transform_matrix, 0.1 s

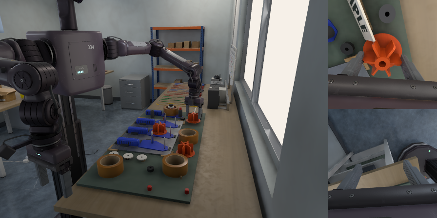R 441 -422 179, 0 0 -100, -100 0 0, 84. L 458 519 65, 0 0 -100, 99 -15 0, 73. Base. Camera 920 -697 551, -46 83 -32, 88 48 -1
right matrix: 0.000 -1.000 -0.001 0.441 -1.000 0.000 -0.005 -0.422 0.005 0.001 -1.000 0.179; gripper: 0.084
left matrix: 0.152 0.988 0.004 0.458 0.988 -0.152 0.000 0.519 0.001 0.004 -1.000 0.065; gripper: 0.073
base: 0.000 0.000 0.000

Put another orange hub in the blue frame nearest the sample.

right matrix: 0.000 -1.000 0.000 0.441 -1.000 0.000 -0.004 -0.423 0.004 0.000 -1.000 0.179
left matrix: 0.151 0.988 0.001 0.455 0.988 -0.151 0.003 0.518 0.003 0.001 -1.000 0.104; gripper: 0.061
